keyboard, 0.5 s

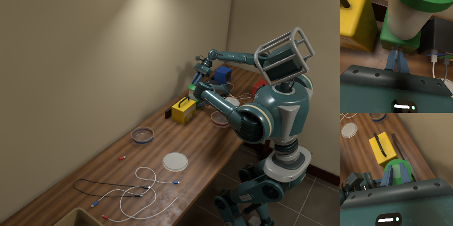R 156 905 1602, -55 73 -41, -61 -1 79, 20. L 213 1041 1561, -53 75 41, 61 0 79, 9. Base. Camera 1087, 0 58 81, 100 0 0

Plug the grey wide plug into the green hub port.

L> a8 w5 x9
